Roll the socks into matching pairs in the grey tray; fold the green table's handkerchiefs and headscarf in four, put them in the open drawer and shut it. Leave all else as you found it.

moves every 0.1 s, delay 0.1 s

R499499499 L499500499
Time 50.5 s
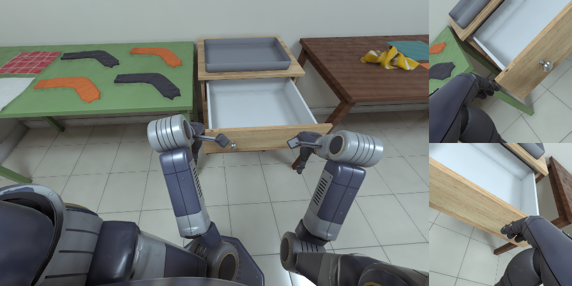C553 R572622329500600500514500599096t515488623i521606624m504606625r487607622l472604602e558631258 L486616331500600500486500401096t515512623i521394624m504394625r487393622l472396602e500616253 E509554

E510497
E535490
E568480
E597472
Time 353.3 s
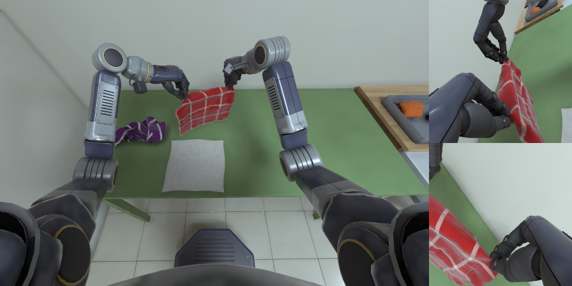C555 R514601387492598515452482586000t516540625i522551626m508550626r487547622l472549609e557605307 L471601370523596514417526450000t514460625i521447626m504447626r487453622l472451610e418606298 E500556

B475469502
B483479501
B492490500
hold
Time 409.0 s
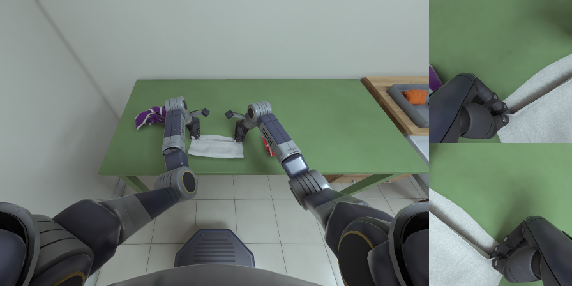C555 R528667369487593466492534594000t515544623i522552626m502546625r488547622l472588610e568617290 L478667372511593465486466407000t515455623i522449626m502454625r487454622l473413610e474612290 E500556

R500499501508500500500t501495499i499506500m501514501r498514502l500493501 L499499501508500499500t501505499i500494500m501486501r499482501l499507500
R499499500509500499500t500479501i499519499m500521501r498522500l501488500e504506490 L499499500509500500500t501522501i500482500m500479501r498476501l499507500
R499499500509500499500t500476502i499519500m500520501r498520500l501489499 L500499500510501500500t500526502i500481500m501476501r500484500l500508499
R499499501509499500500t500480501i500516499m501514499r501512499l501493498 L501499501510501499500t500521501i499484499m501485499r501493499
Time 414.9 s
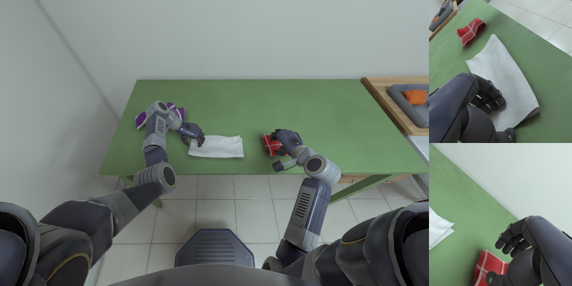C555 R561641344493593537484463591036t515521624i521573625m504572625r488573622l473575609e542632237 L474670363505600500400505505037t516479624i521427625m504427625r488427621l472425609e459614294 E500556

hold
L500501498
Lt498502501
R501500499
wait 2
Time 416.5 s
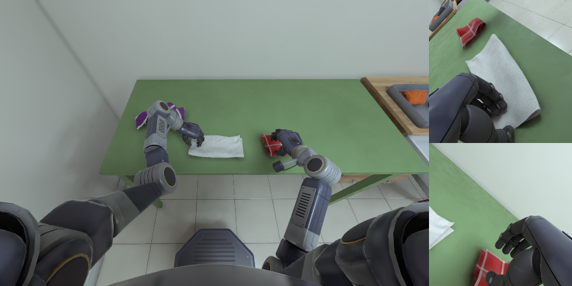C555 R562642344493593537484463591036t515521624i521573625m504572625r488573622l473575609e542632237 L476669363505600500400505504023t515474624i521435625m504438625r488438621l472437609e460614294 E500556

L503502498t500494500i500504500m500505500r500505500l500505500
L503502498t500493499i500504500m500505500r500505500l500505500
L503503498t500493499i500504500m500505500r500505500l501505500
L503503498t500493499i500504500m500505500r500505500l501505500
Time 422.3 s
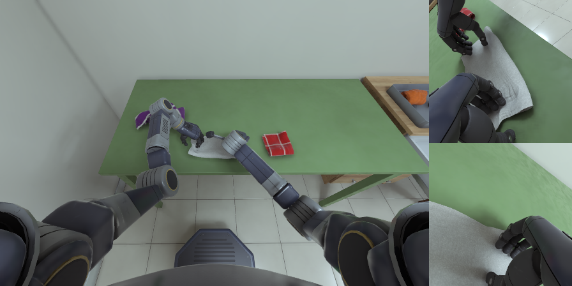C555 R524669359501600502536498593037t515521624i521573625m504573625r488571622l473573609e566627274 L472669362492600500401492506038t515480624i521427625m504427625r487427622l473424609e461615292 E500556

R502500509500489500500m500498500r500498500l500498500 L502500490500489501500
R502500510500488500500i500499500r500497500l500497500 L502500488499488501500i501500501
R501500512500487500500t500500501m500499500e509495507 L502501487500487500500
R499500513501485500500t500499500r500498500l500498500e509494509 L502501486500485500500
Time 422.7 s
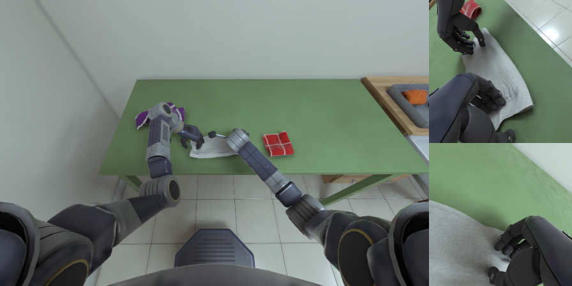C555 R524670363500600501523499597026t515528623i521569625m504570625r488568622l473569609e567626275 L473669358491600499401491492038t515480624i521427625m504427625r487427622l473424609e463620286 E500556

R497500513501484500500t500498500r500498500l500498500 L503501485500485500500
R495500513500484500500t500499500m500499500 L503501485500484500500i500498500
R494500513500483500500 L503501485499483500500
R491500513500482500500t500500501 L503501484499483500500
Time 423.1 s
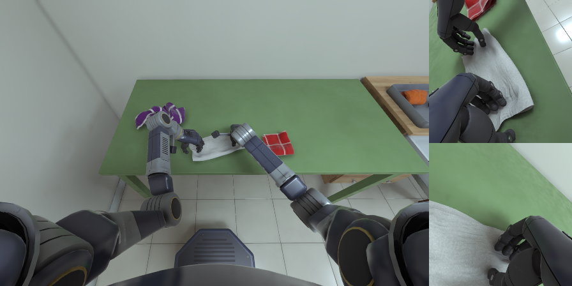C555 R523670369500600501499499600028t515526624i521569625m504570625r488565622l472567609e571623279 L474669352492600498406492468037t515480624i521428626m504427625r487427622l473424609e464626274 E500556

R490500512501483500500 L504501483500483500500
R488500512501483501500t501500500i500501500 L504501483500482500500
R486501511500482501500t501501500 L504501484500482500500
R484501510500482500500m500500501r500499500 L505501484500482501500i500499500
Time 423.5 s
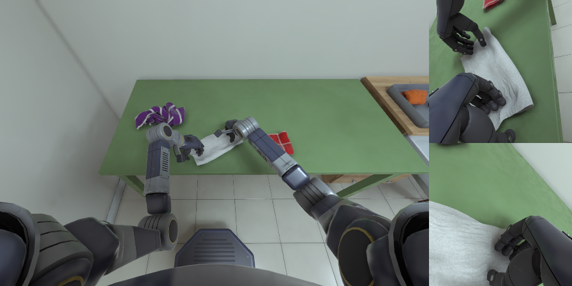C555 R518669375500600501473499596029t514524624i521569625m504569625r488565622l472567609e573619286 L476669345493600495417492444038t515480624i521427626m504427625r487427622l473424609e462630262 E500556

R482501508501482500500 L505501484499482501500
R481501506501482500500 L505501484499482500500
R481501504500482500500 L505501485500482500500
R480501503500483501500e493487517 L505501486500483500500
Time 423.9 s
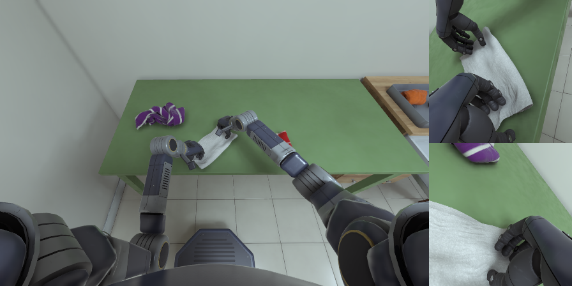C555 R511669379500600501447499585030t514524624i521570625m504569625r488564622l472567609e571613294 L478669339494600493436491424038t515480624i521426625m504427625r487427622l473424609e456633250 E500556

R479500502500484501500 L505501487500484500500
R480501500500485500500l500499500 L505501487500485500500i500501500
R480501498501486501500 L505501487500486500500
R481500497501486501500 L504501488499486500500
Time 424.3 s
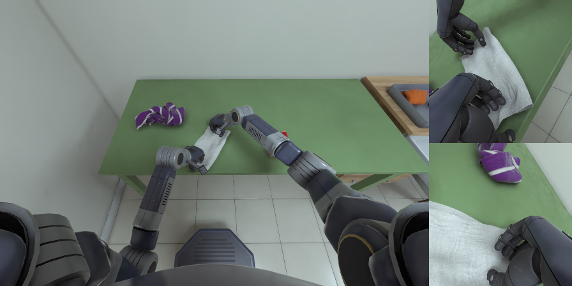C555 R502669381499600501427499569030t514525624i521570625m504569625r488564622l472566609e567608301 L481669333496600493457492410039t515480624i521426625m504427625r487427622l473424609e449633242 E500556

R482501496500487500500 L504501490499487500500
R484501496500489500500 L504501491500489500500
R489501496500492500500 L503501493500493501500
L501501496499497501500i501501500
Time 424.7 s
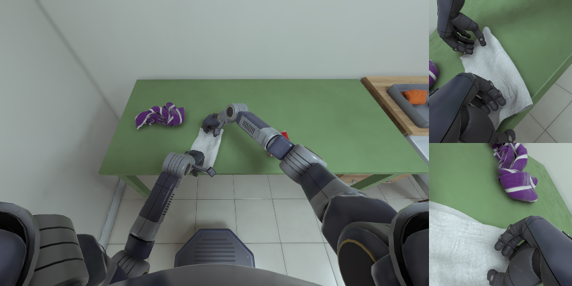C555 R495669380499600501415498553029t514525624i521570625m504569626r488564622l472566609e561605304 L483669329498600492476492403038t515480624i521426625m504427625r487427622l473424609e445633239 E500556

R499501498
Li500502500
hold
R501494498
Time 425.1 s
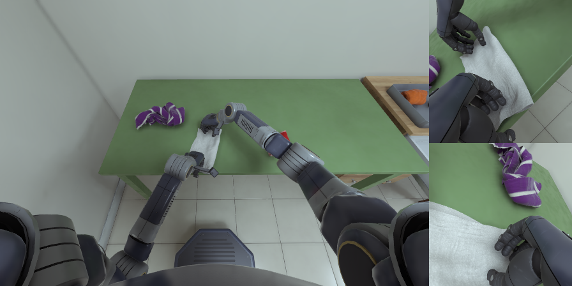C555 R493669380499600501414498551029t514525624i521570625m504569626r488564622l472566609e560605305 L483669328498600492479492403038t515480624i521427625m504427625r487427622l473424609e444633239 E500556

R501484498
R502476499500502501500t500495500i500503501m500504500r500510500l500510500 L500502498504500499500
R504475498501505501500t500495500 L499504496510500498500
R513476495502508502500e522502493 L498504494514501497500i500499500e466492482
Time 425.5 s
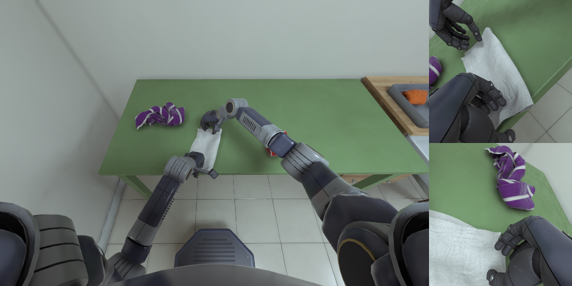C555 R494662379498600501415498553033t515523624i521571625m504571626r488569622l472571609e563604304 L483669328499600497479497402037t515480624i521428625m504427625r487427622l473424609e443633237 E500556

R524477493502511503500i500501500e529506487 L498505493516500496500
R533479491502512503500 L498505494516500497500
R539482488502512503500 L499505495516500497500
R541484486502513503500 L499505495516500496500
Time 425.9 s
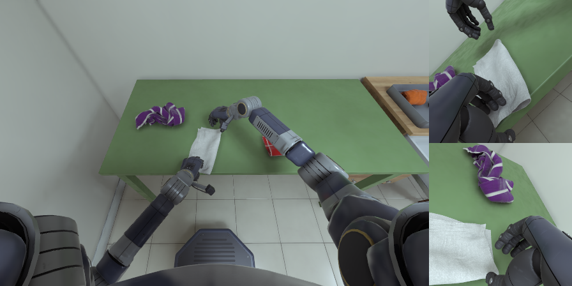C555 R506652377494600506425492566037t515521624i521573626m504573626r488574622l472575609e575608298 L482671327504598521479521404038t515480624i521427625m504427625r487427622l473424609e428629229 E500556

R537486485502513503500 L499505495515500496500
R531489484503510502500 L499505496514500496500
R525492484503508501500e511512473 L499504496513500497500
R522494484502508501500 L499504496512500497500
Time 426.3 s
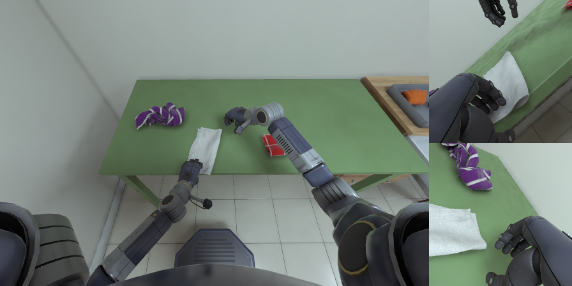C555 R521647371491599511438486577037t515520624i521573626m504573626r488574622l472575609e584616284 L482672327509590542481543412038t515480624i521427625m504426625r487427622l473424609e424625221 E500556

R519495485502507501500 L499504497511500497500e509498488
R516496485502505501500 L500505497510500498500
R515497485501505501500 L500505497510500498500
R516497484501506501500 L499505498512500497500m500502500
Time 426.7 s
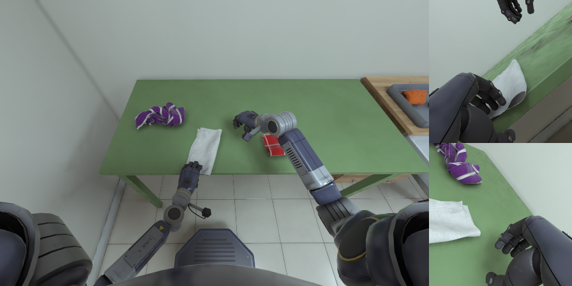C555 R529645364491598516447482583037t515520624i521573626m504573626r488574622l472575609e585621272 L482674326512582556482558420039t515480624i521426625m504425625r487427622l473424609e427624216 E500556

R516498483502506501500 L499505498514500496500m500503500
R511498488502504501500 L500503498510500497500m500504500
R504499495 L500501499504500499500i500503500
L499500501501500500500m501504500
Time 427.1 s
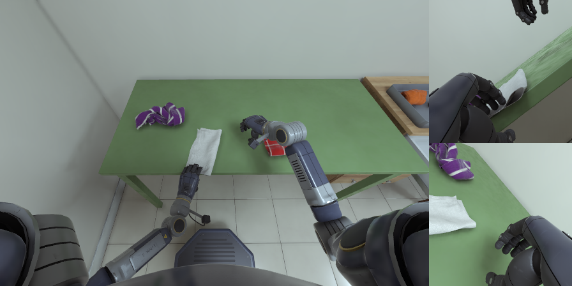C555 R535644359490598519454479586037t515520624i521573626m504573626r488574622l472575609e582626261 L482675326516571569485570431040t515480624i521426626m504425626r487427622l473424609e421624222 E500556

Lm501504499
L499500500t500498500i500504499m500506499r500503500l500502500
L499500498t500496500i500506499m500507499r500505500l500505500
L499499497i500506500m500506500r500505500
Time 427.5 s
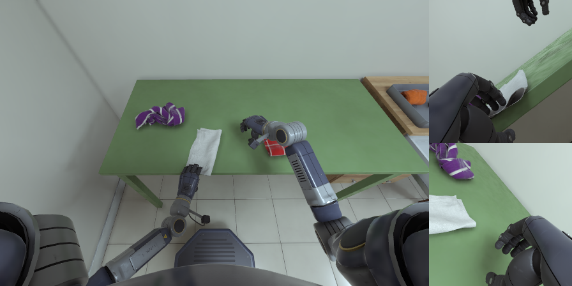C555 R535644359490598519453479586037t515520624i521573626m504573626r488574622l472575609e582626261 L482675326516571569485571431037t515479624i521428625m504427626r487428622l473425609e421624222 E500556

L499498497t500496500m500501499r500505500l500505500
L499498497t500497500i500505500r500505500l500505500
L500498497t500497500i500507499m500499499r500505500l500505500
L500497497t500497500r500505500l500505500
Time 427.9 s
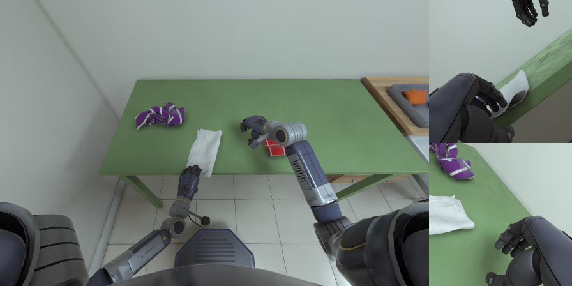C555 R535644359490598519453479586037t515520624i521573626m504573626r488574622l472575609e582626261 L482674324516571569484571431030t515475624i521431626m504429625r487434622l472432609e420623221 E500556

L500497497t500496500i500507499r500505500l500505500
L499497497t500496500r500505500l500505500
L500497498t500496500i500505500r500506500l500505500
L500496498t500497500i500504500r500506500l500505500
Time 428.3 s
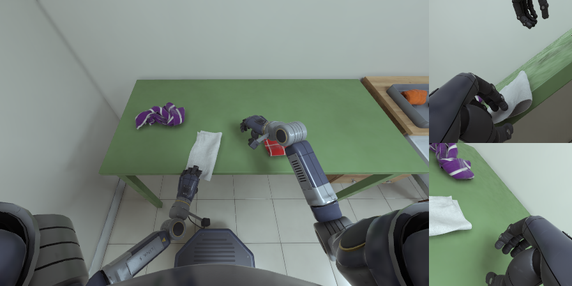C555 R535644359490598519453479586037t515520624i521573626m504573626r488574622l472575609e582626261 L482673323516571569484570431023t515470624i521437625m504428625r487440622l472438609e420623220 E500556

L500496498t500497500i500504500r500506500l500505500
L500496498t500496500i500505500r500506499l500505500
L501495498r500506499l500505500
L500496499t499496500i500505500r500506500l500505500
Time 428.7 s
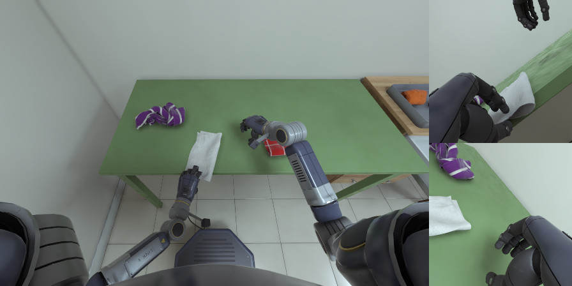C555 R535644359490598519453479586037t515520624i521573626m504573626r488574622l472575609e582626261 L483671322515571569485570431016t516466624i522443625m504428625r487447622l472445609e419622219 E500556

L500497500t499496500i499505500r500505500l501505500
Lt500496500i499505500l501504500
Lt500496500i500506499
L500500499t500495500i500506498
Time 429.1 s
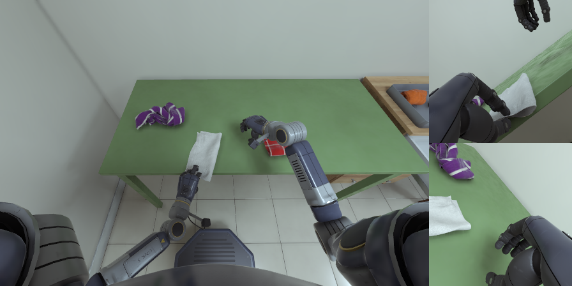C555 R535644359490598519453479586037t515520624i521573626m504573626r488574622l472575609e582626261 L483671322515571569485570431010t515463624i521447626m504428625r487453621l473450609e419622219 E500556

Lt500495500
Lt500493500
Lt501492499i500504499
Lt501491499
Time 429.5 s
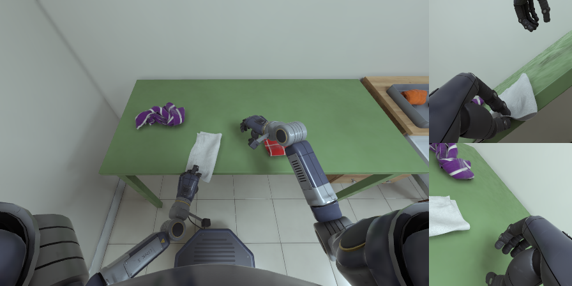C555 R535644359490598519453479586037t515520624i521573626m504573626r488574622l472575609e582626261 L483671322515571569485571431008t514461626i521449625m504428625r487453621l473451609e419622219 E500556

Lt502486495i499506498m500503500r500491500l500491500
Lt504473488i498514494m500508498r500493500l500493500
Lt506461480i497521490m500511497l500495500
Lt506466483
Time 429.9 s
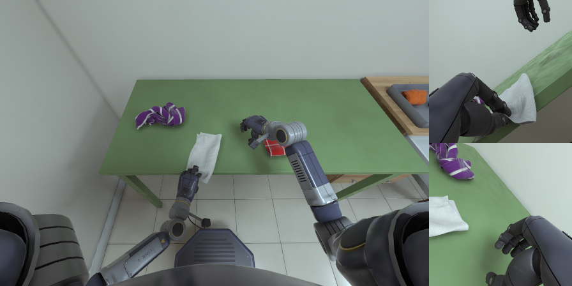C555 R535644359490598519453479586037t515520624i521573626m504573626r488574622l472575609e582626261 L483671322515571569485571431000t512452623i523449626m504434624r487446621l473444609e419622219 E500556

Lr500501500
hold
Lt509476487
Lm501508498l500501500
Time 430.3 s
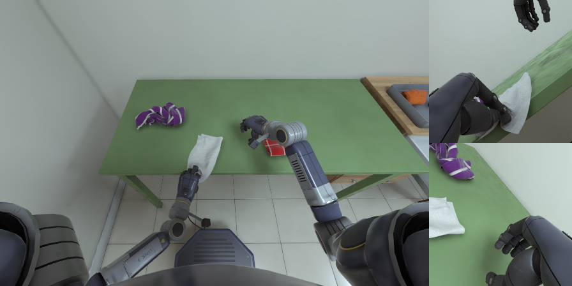C555 R535644359490598519453479586037t515520624i521573626m504573626r488574622l472575609e582626261 L483671322515571569485571431000t510443620i520457622m503432624r487446622l473444609e419622219 E500556

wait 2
L501494501498500501500
L502485504494500502500
L502481505492499502500
L503482506492500502500
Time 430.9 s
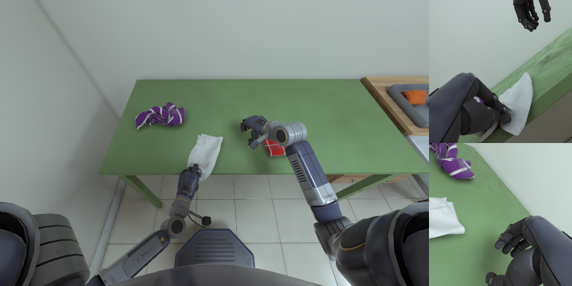C555 R535644359490598519453479586037t515520624i521573626m504573626r488574622l472575609e582626261 L483668323514574566484567428000t509442620i520457623m504432625r487447622l473445609e421622216 E500556

L503482507492500502500
L502481509493500502500
L502483509493500502500e508505507
L502487508492500502500e500507514
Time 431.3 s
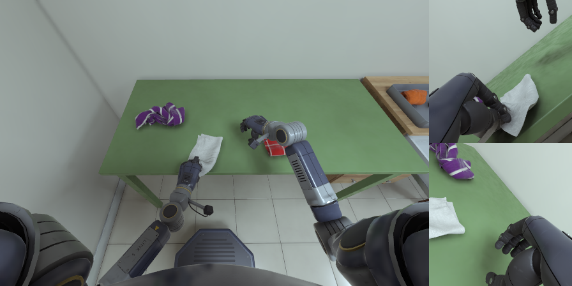C555 R535644359490598519453479586037t515520624i521573626m504573626r488574622l472575609e582626261 L484660327512582556483558420000t509442620i520457623m504432625r487447622l473445609e430623212 E500556

L502487508491501502500
L504484513487501503500
L505481519484500504500
L507484523482500504500
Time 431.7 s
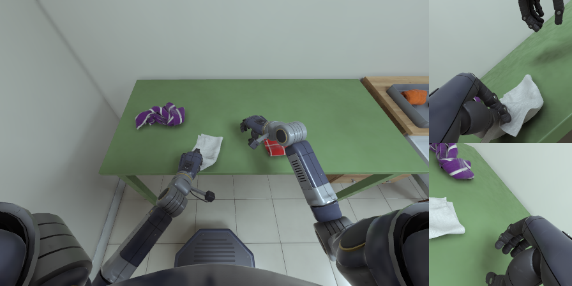C555 R535644359490598519453479586037t515520624i521573626m504573626r488574622l472575609e582626261 L485654332509590543481544412000t509442620i520457623m504432625r487447622l473445609e430627222 E500556

L508490526481501504500
L509494531482501504500
R500499499 L507496534483500504500
L506498534485500504500
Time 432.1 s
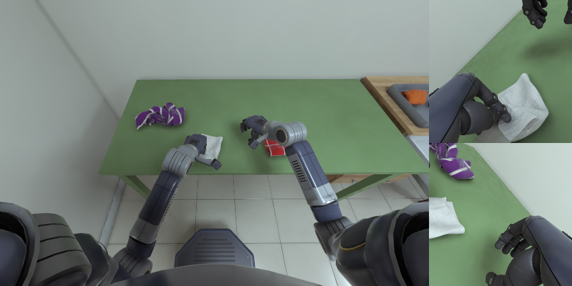C555 R535644359490598519453479586037t515520624i521573626m504573626r488574622l472575609e582626261 L488649343504599516479517404000t509442620i520457623m504431625r487447622l473445609e449633244 E500556

L506501531486500504500
L505506527487500503500
L505510523489500503500
L504513519491500503500
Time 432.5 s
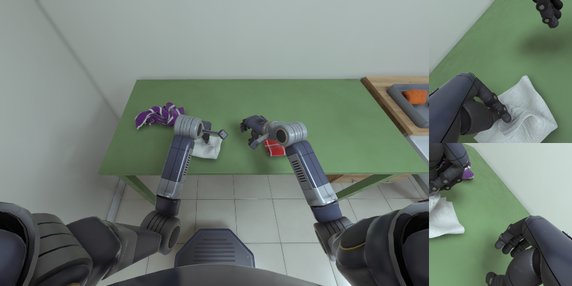C555 R535644359490598519453479586037t515520624i521573626m504573626r488574622l472575609e582626261 L490650356499600493478493403000t509442620i520457623m504431625r487447622l473445609e465628266 E500556

L502514516492500502500
L501508509
L500502502
hold
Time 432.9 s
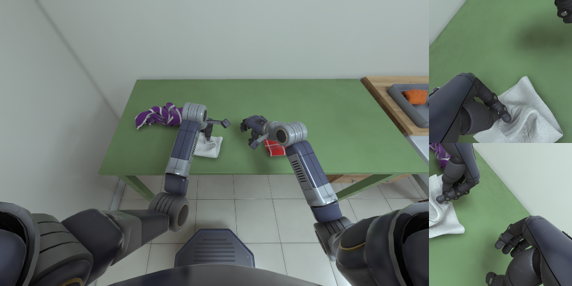C555 R535644359490598519453479586037t515520624i521573626m504573626r488574622l472575609e582626260 L492656362496598481478480404000t509442619i520457623m504431625r487447622l473445609e469623276 E500556

L500499498500500500500
hold
hold
hold
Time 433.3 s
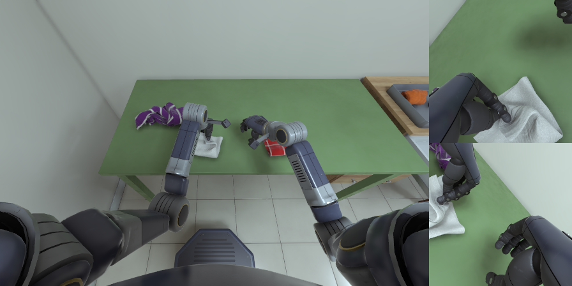C555 R535644359490598519453479586037t515520624i521573626m504573626r488574622l472575609e582626261 L492656362496598481478481404000t509442619i520457623m504431625r487447622l473445609e469623276 E500556

L499503501499500500500
L500507503498500501500
L500509505496500501500
L500511505496500501500
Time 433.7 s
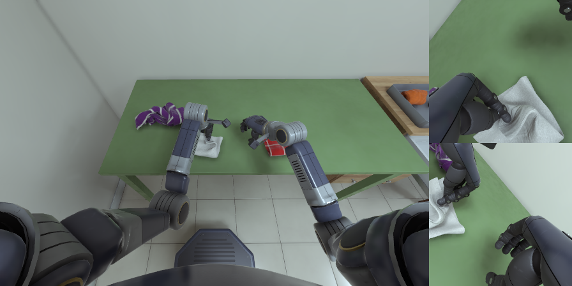C555 R535644359490598519453479586037t515520624i521573626m504573626r488574622l472575609e582626261 L492658364495598479478478405000t509442619i520457623m504431625r487447622l473445609e470623277 E500556

L500511505497499500500
L501511504498499500500
L501510503499500500500
L500508502499501501500
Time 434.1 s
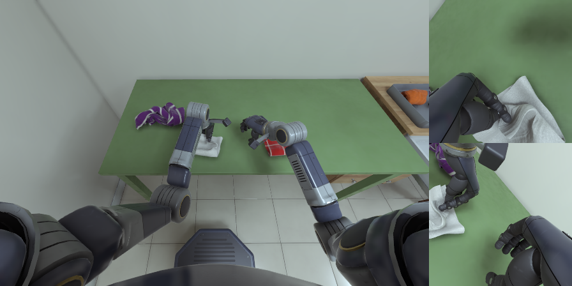C555 R535644359490598519453479586037t515520624i521573626m504573626r488574622l472575609e582626260 L493663366494596474479473406000t509442619i520457623m504431625r487447622l473445609e470620280 E500556

hold
L499501499500500500500
L499500499
hold
